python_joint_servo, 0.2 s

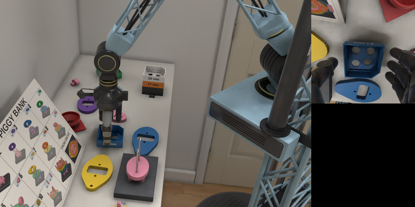R joints -59 34 -6 115 6 31 89, 402 477 60, 0 0 -100, 76 -65 0, 107, tips 0 -67 176, 30 64 178, 0 64 178, -30 64 178. Torso joints 524. Camera -437 1072 866, 59 -58 -56, -66 -75 7
arm.servo_j([-1.031, 0.600, -0.100, 2.014, 0.108, 0.536, 1.559])
arm.gripper.move(0.107)
arm.move_thumb(0.000, -0.067, 0.176)
arm.move_index(0.030, 0.064, 0.178)
arm.move_middle(0.000, 0.064, 0.178)
arm.move_ring(-0.030, 0.064, 0.178)
torso.move(0.524)

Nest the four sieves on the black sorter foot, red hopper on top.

arm.servo_j([-1.025, 0.635, -0.094, 2.013, 0.114, 0.498, 1.552])
arm.gripper.move(0.102)
arm.move_thumb(0.000, -0.061, 0.176)
arm.move_index(0.030, 0.061, 0.178)
arm.move_middle(0.000, 0.061, 0.178)
arm.move_ring(-0.030, 0.061, 0.178)
